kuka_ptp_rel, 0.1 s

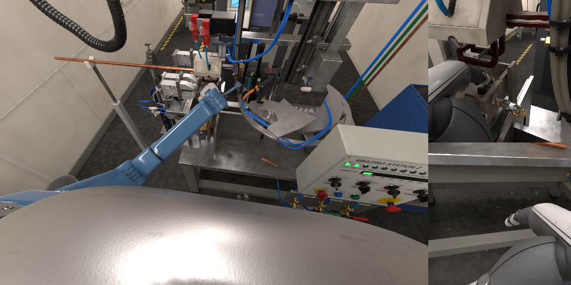R joints -11 23 -54 91 -39 -49 120, 376 -45 525, 15 40 -91, 86 -51 -8, 136, tips 86 -28 159, 33 175 164, 6 212 151, -14 54 83, -30 53 77. L joints 29 16 -39 102 -10 -79 92, 829 76 972, 43 -33 -84, -73 -67 -11, 136, tips 21 -28 176, 32 -170 167, 6 -218 145, -14 -54 83, -30 -53 78. Torso joints 499. Camera 127 11 1602, 56 9 -82, 15 -99 0

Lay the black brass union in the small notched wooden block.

L: PTP_REL {A1 0.10, A2 0.14, A3 0.09, A4 0.06, A5 0.67, A6 0.11, A7 -0.49}
